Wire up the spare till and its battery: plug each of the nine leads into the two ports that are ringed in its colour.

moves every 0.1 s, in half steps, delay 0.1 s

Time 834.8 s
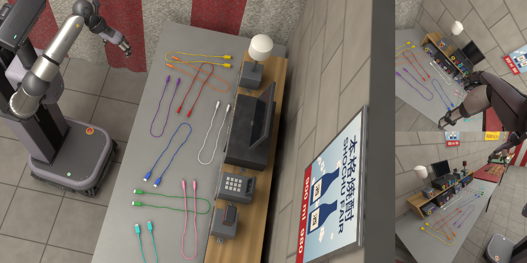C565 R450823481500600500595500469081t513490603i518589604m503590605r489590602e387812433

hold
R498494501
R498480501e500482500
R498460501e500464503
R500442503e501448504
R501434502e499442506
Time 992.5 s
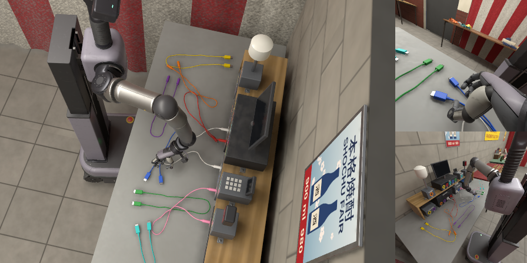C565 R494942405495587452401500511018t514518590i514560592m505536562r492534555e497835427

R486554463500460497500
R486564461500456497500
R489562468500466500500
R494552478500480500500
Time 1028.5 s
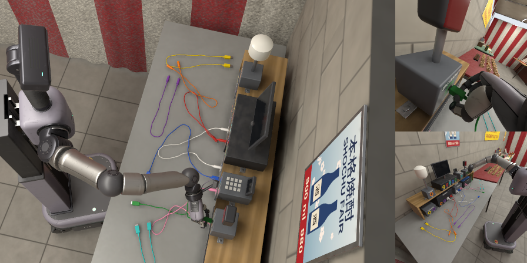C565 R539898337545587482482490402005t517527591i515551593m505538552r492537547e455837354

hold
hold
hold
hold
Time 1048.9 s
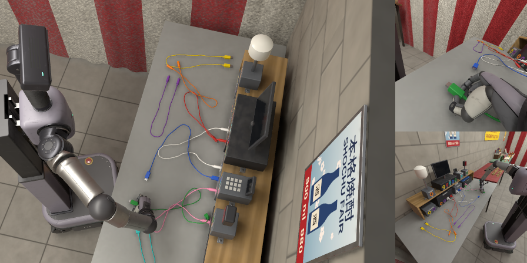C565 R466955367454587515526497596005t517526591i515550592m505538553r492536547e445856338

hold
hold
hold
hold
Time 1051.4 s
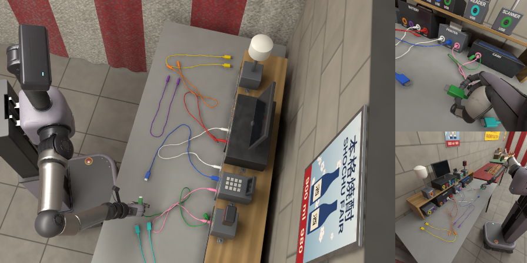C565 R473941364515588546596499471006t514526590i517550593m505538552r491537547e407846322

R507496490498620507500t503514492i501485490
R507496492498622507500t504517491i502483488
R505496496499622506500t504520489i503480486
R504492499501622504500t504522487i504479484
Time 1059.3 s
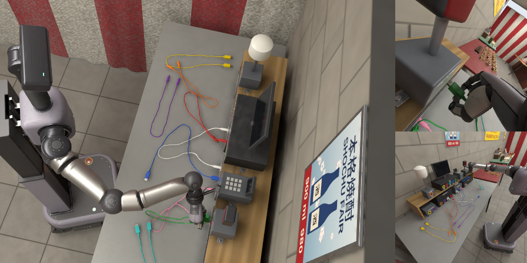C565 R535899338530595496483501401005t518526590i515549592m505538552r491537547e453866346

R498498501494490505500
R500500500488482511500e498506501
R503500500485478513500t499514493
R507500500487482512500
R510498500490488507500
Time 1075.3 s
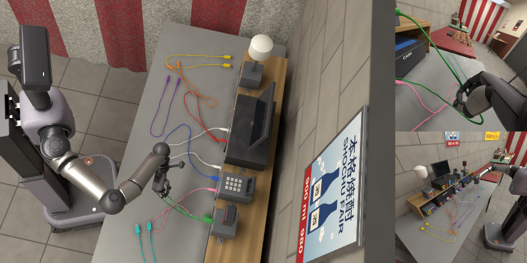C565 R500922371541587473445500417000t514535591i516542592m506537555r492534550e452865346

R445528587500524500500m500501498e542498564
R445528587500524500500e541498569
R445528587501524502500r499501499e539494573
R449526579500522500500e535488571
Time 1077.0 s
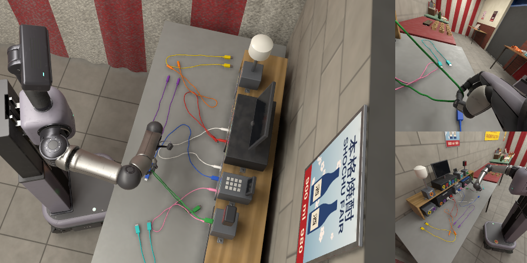C565 R484931398533587465427500431000t514535591i516542592m506538553r491536546e466861371

R463512569e516486573
R462514570e513488575
R463520569e511490579
R466524565e507494577
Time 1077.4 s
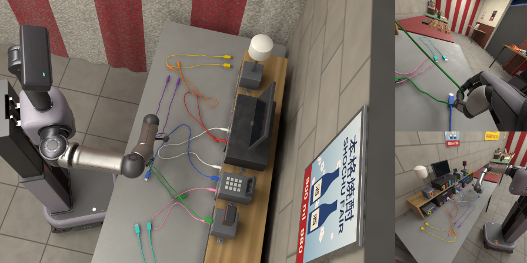C565 R479933409533587465428500431000t513535591i516542592m506538553r491536546e468859382

R468532561e502508568
R470538557e499522560
R470544551e497532557
R473546547
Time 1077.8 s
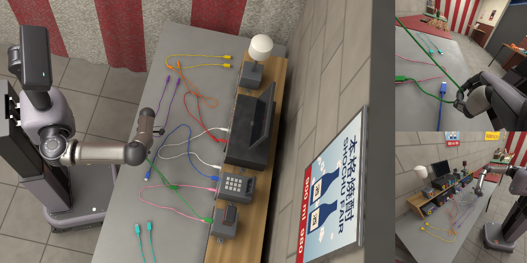C565 R475938417534587465427500431000t513535591i516542592m506538553r491536546e469860390

R473548544
R478542541
R482530530
hold
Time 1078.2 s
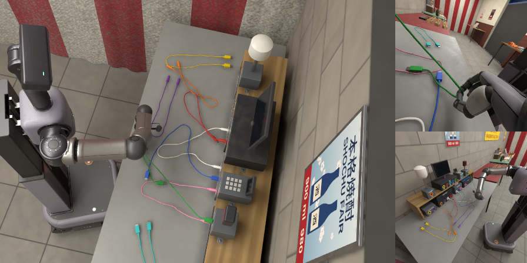C565 R471945423533587465427500431000t513535591i516542592m506538553r491536546e468865398

hold
hold
hold
hold
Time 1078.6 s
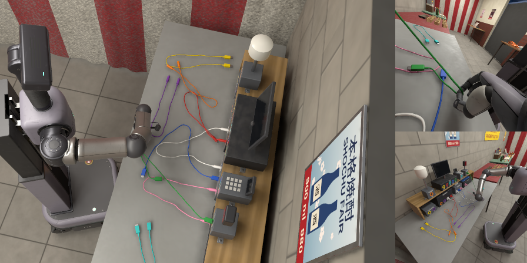C565 R470947425533587465427500431000t513535591i516542592m506538553r491536546e468867400

R488496484500502500500i502490493
R479494461t503511493
R471490437i503489492
R466490423500500500500i502489492
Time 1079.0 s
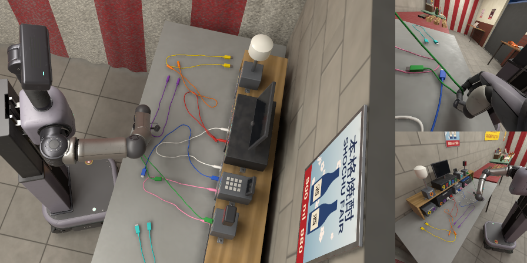C565 R469947422533588465427500432000t513535591i516542592m506538553r491536546e468866396

R468492415500496500500
R471494412500492500500
R478502415498486501500
R486508419498480501500
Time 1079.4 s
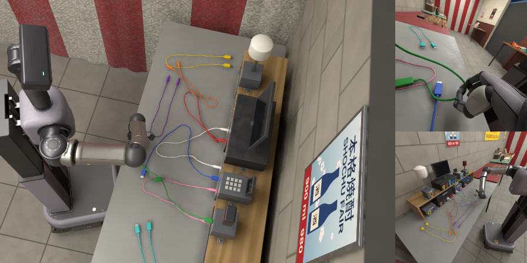C565 R464946410534588466429500430000t513535591i516542592m506538553r491536546e469862386

R495516425498476501500
R500520428500472500500
R504522435500472500500e494498458
R505520442500472500500i502489493e493500460
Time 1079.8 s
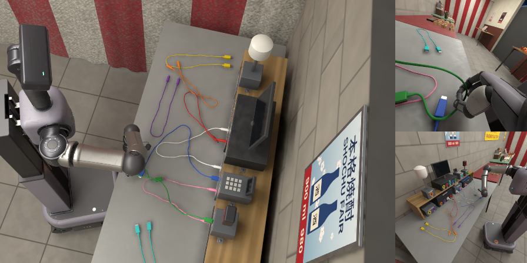C565 R463948399537588469437500422000t513535591i516542592m506538553r491536546e468861380

R503514460t502502502i500498501m500499502r500499502
Rt500484510i497519511m500500505r500499504
Rt500466512i497533512m500499509r500498507
R497500500500498500500t499467508i497536508r500499506
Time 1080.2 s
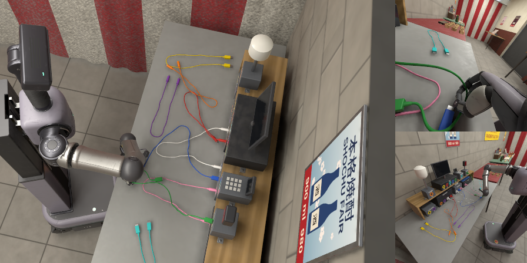C565 R464951392541588474446500416000t514533595i516545596m506537555r491536548e467861375

Rt499475503
R500496500t499487500r500499503
R507478500t500494500
R516456498t500498500
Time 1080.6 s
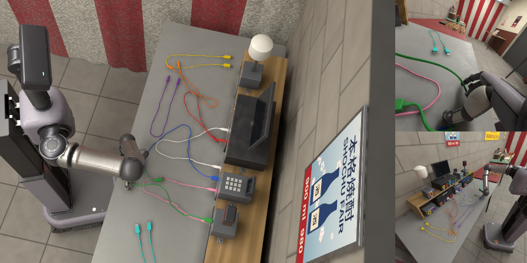C565 R464951391541588475447500415046t513500603i513580604m506537562r491534554e467861375

R522434496
R526422496
R525420497
R523428498
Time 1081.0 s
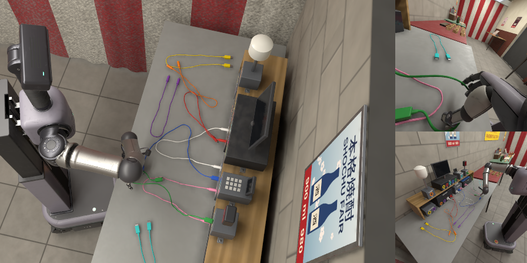C565 R467943391541588475447500415048t513498603i512580604m506537562r491533556e466855372

R514450499
R509472499
R503488500
hold
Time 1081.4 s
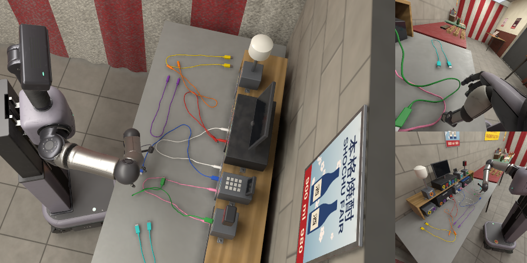C565 R470934390541588475447500415048t513498603i512580604m506537562r491533556e465848368

hold
hold
hold
hold
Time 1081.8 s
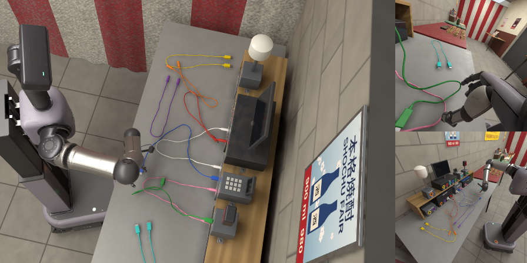C565 R470933390541588475447500415048t513498603i512580604m506537562r491533556e464848368

hold
hold
R498482501
R498466501
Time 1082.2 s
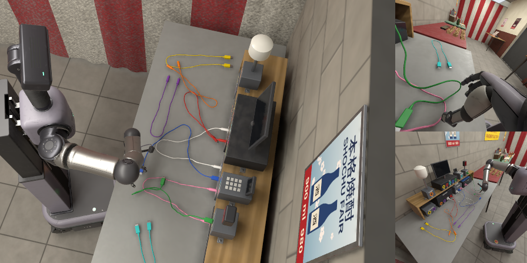C565 R470933390541588475447500415048t513498603i512580604m506537562r491533556e464848368

R498452501
R498452501
R498464501
hold
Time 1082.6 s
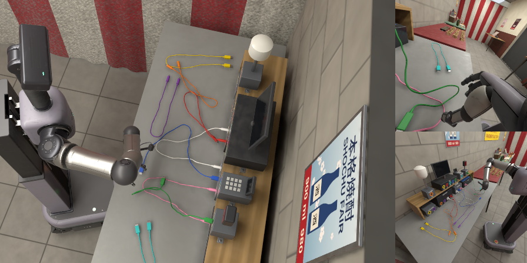C565 R470927390541588475447500415048t513498603i512580604m506537562r491533556e463845366

hold
hold
hold
B501501500
B505507500
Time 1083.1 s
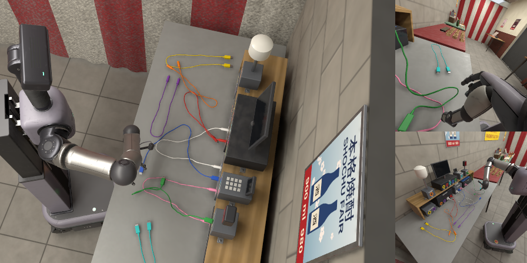C565 R470925390541588475447500415048t513498603i512580604m506537562r491533556e463843366

B513517500
R500500507 B522529500
B529539500
B533546499
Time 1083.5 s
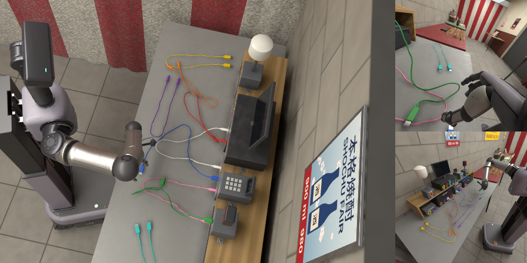C565 R473925396541588475447501415048t513498603i512581604m506537562r491533556e466843373

B535548499
B534546499
B530541500
B523532500
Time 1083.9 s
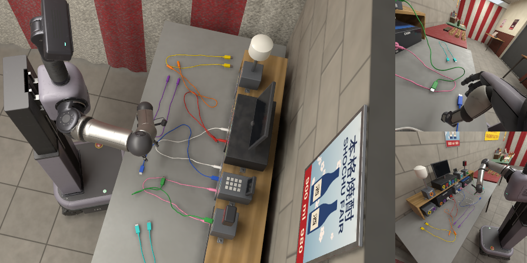C565 R483926420541588474447500415048t513498603i512581604m506537562r491533556e476843395

B515520500
hold
hold
R497500490500496500500i500499500 B500500500
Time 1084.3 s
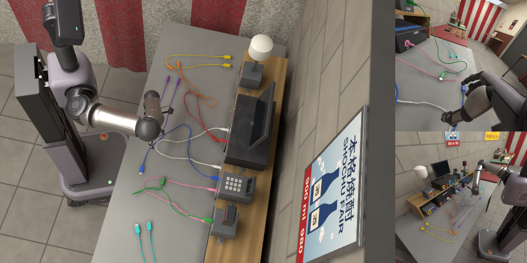C565 R488925431541588474447499415048t513498603i512580604m506537562r491533556e481843406

R500500473497474500500t500505496i500492491
R509500454491444501500t500511488i500488487
R539498425488410501500t500511488i501490489
R566498397487386502500t500510490i501491494
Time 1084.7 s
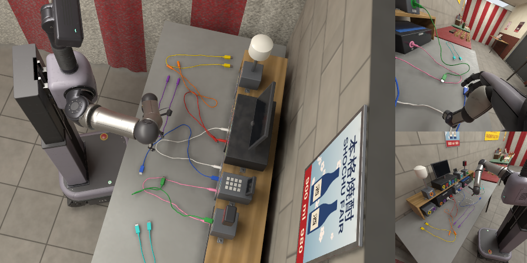C565 R489926427543587478456499410038t513503600i513572597m506537562r491533556e480842404

R571496384486384501500t500509496i501492499e402456376
R560496382484394499500t500504499i500495500e383458373
R545498385486406498500t500504500i500497500e381450398
R518502393486410495500e399438440
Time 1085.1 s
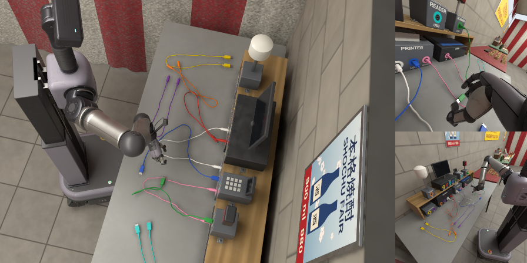C565 R499926411550587499513492401022t513515591i514562592m506537562r491533556e467835387

R480506405486410495500i500499500
R444510420488408494500t501502500
R428522431488404494500t501500500e469472495
R436546443489396491500t500502499i500496499r500500499e517518503
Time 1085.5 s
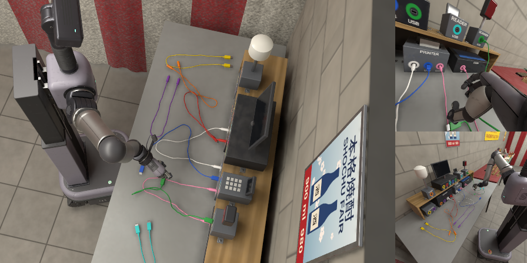C565 R499926396549586518557484419020t513517591i514561592m506537562r491533556e453826380

R453570450490390490500t500500499i500499500r500501500e546560499
R471582457494406495500t500501500e538582485
R481578460498434497500i500502500e517584473
R488556469499462498500e501560474
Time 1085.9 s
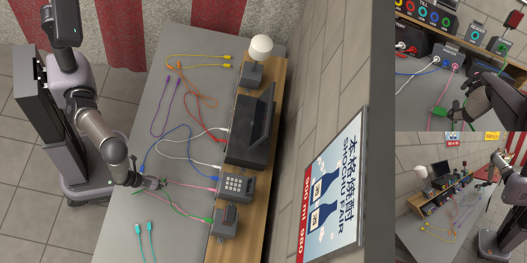C565 R492935387539585537589476461018t514518590i514559592m506537562r491534555e456831379

Rr500499500e499534486
hold
hold
hold
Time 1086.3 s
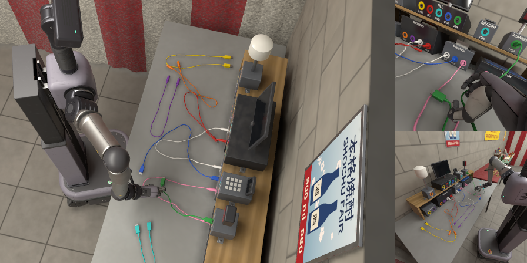C565 R490942383533585542594476476018t514518591i514561591m506537562r491534556e456839376

hold
R509514516
R518530529499498498500
R526546543499496498500
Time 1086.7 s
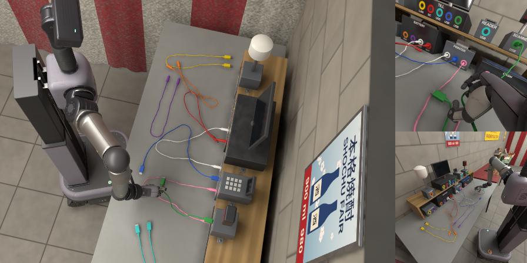C565 R491944385533585542594475477018t514518591i514561591m506537562r491533555e456841375

R530556545499494498500
R523554535499496498500e469560468
R513548525
R505532514
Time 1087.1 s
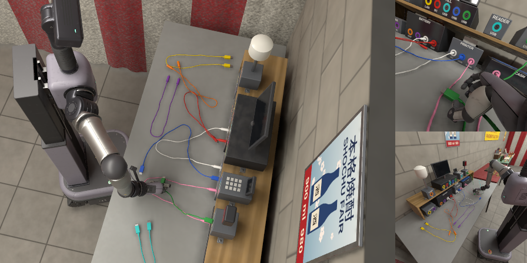C565 R495952391532584543594475479018t514518591i514561591m506537562r491533555e452849371

hold
hold
Rt500505500i500495500
hold
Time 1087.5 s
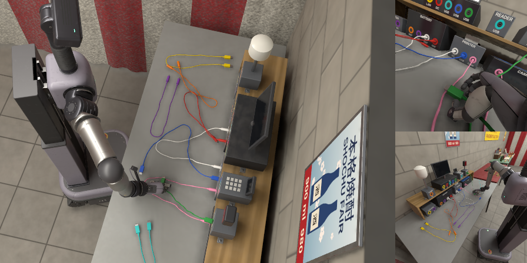C565 R495954391532585543595475479017t515519590i514560591m506537562r491533555e451851370

hold
R502506503i500495500
Ri500495500
Rt499501500i501495500
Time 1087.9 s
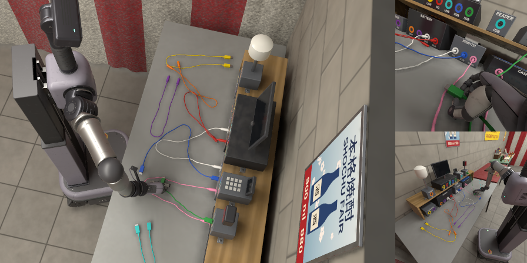C565 R495954391531585543595475479011t516522591i515555591m506537562r491533555e451851370

Rt498498500i500495500
Ri500495500
Ri500495500
Rt498501500i500499499
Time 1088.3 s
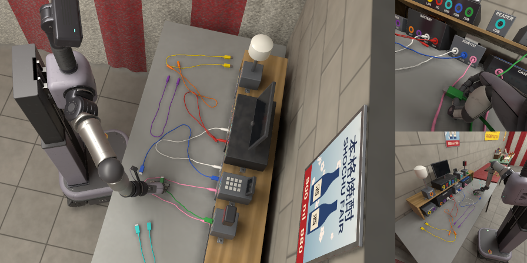C565 R495954391532585543595475479010t516521590i515549592m506537562r491533555e451851370

Rt499506499i501497498m500500499r500501499
Rt499510498i501493496m500500497r500500497
Rt500511496i502491495
Ri502490495m500500497r500500498
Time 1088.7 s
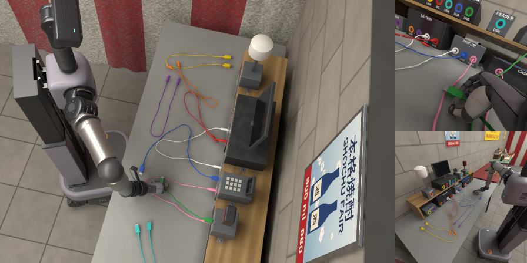C565 R495954391532585543595475479007t516524590i515549592m506537560r491534554e451851370

Rt499510496i502489494m500500497r500500498
Rr500500498
Rt499510496m500500497r500500498
hold
Rm500500498r500500498
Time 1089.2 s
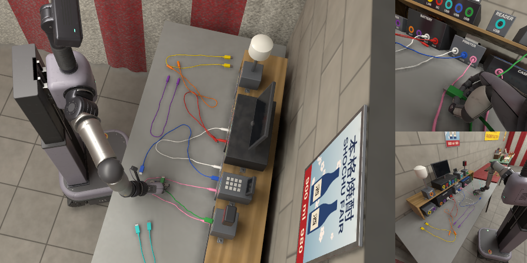C565 R495954391532585543594475479006t517524591i515549592m506537556r491534551e451851370

Rm500500498
hold
R502492503t500517491i504483489m500501499r500501498
R502470503t501525484i506476481
R505446506500504500500t502527482i507475479
R507426510501514502500t501524485i505477482m500500499r500501499
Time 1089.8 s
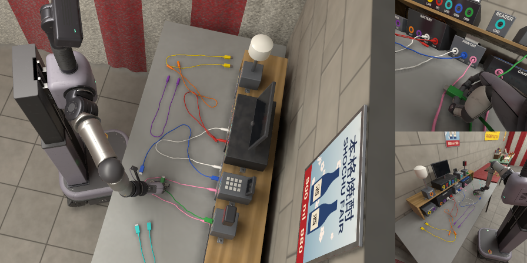C565 R495953391532585543594475479006t517524591i515549592m506537554r491535548e452850370

R520410520502534503500t501521488i505480486m500500498r500501498
R536398533503562508500t500516491i504483489
R551392542505584511500t499515492i503484490m500501499r500501499
R557392550507594512500t500518490i504481488
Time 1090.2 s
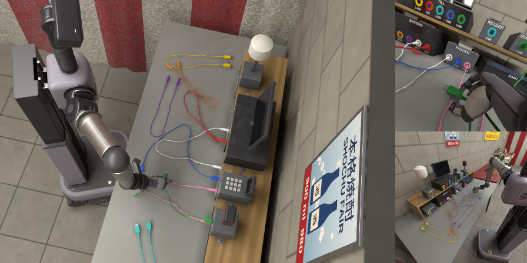C565 R498941394537584539591476465006t517525591i515549593m506538552r491536547e457837377

R556394553508598514500t501520488i505479486
R553396553509600513500t501523486i505477483m500500501
R550398555511602512500t502526482i506475478
R550398558513604508500t502528480i507473476e512424605
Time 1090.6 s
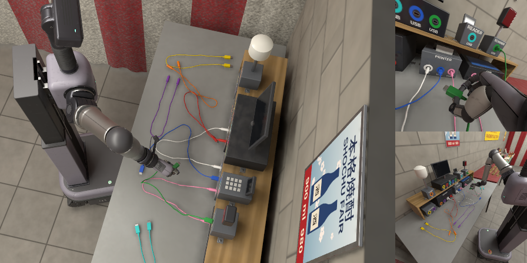C565 R509924400547586520563483424007t516525591i515549593m506538552r491536546e460821389

R551396559515604507500e508444589
R561398560518602504500e510464575
R574404557518596504500e522486568
R587428551517578503500
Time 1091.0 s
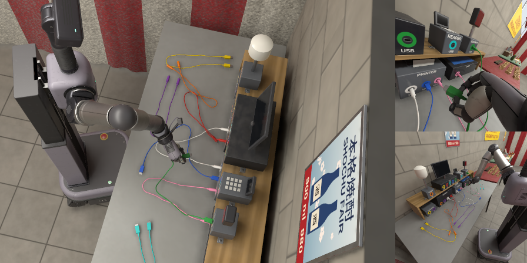C565 R518908407550586499514490402006t516525592i515549593m506538553r491536546e462811404

R594456538512552503500
R593482522508528501500
R586494509
R564500503
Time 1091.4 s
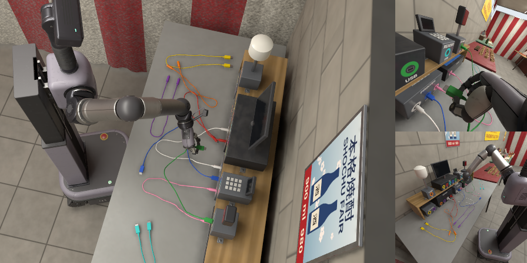C565 R535899413547588488479497402006t516525592i515549593m506538553r491536546e470815413

R538500502
R516498501500500500500t502526481i507474477
Rt501522486i505477482m500500499
R498498501t500518489i504480486m500500498r500501499
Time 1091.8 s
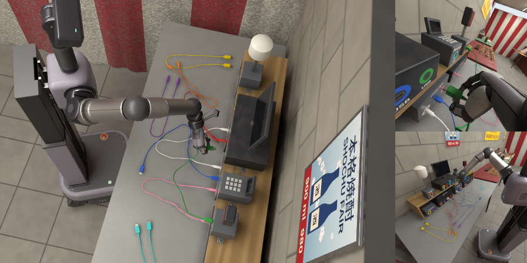C565 R541899413547588488478498402006t516525592i515549593m506538553r491536546e472817415

Rt500515492i504484490m500500499
hold
Rr500499500
hold
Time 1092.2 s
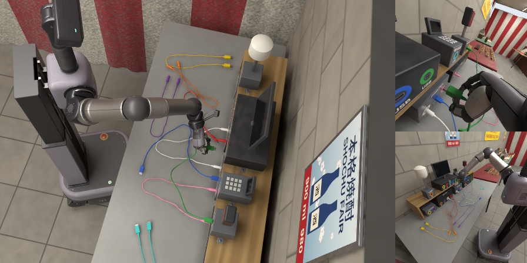C565 R541899413547588488478498402006t516525592i515549593m506538551r491537546e472817415

hold
hold
hold
hold
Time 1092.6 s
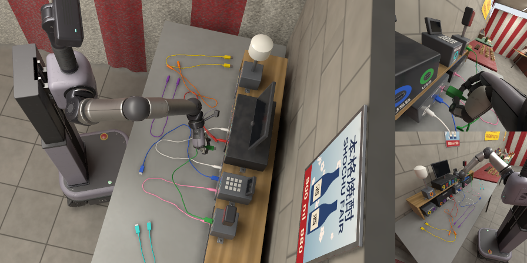C565 R541899413547588488478498402007t516524592i515549593m506538551r491536546e472817415

R515496497498502501500
R532496494i504483489m500500501r500500501
R547494490497504502500
R550496491497504502500
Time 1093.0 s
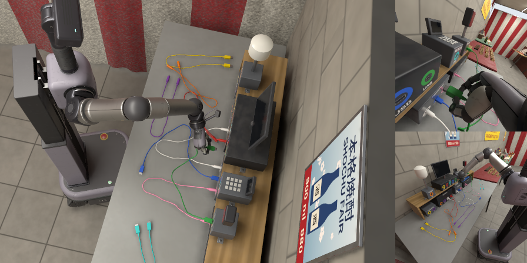C565 R543899412546588487478497403007t516524592i515549593m506538552r491536546e473818415

R535496494
R518496497
R504496499
hold
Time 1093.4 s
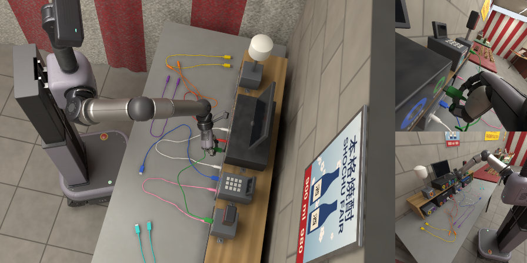C565 R550899410545588485476496403007t516524592i515549593m506538552r491536547e476822417

hold
hold
hold
hold
